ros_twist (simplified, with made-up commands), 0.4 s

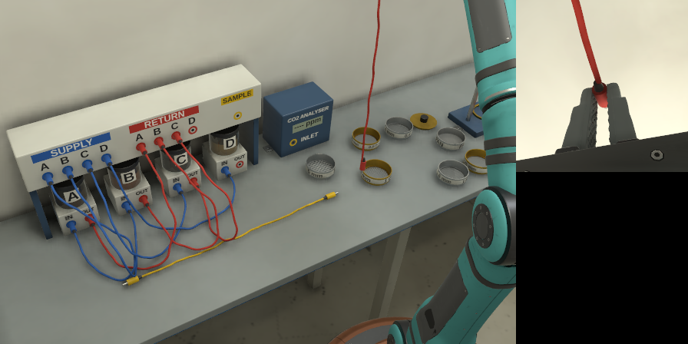R 530 11 639, 75 48 -45, -53 85 0, 12. Camera -466 633 1056, 69 -27 -67, -36 -93 1

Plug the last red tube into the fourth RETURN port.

twist: {linear: {x: -0.091, y: 0.078, z: -0.212}, angular: {x: -0.25, y: 0.46, z: -0.29}}
gripper: {position: 0.000}
